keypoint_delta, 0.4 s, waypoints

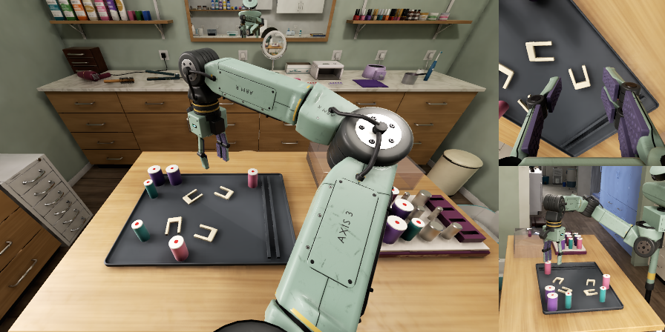R -104 344 465, 1 100 -1, 70 0 71, 52. Base. Camera 473, 0 63 78, 100 0 0

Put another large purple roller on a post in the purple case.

R353517526499501502498501502 B500500500
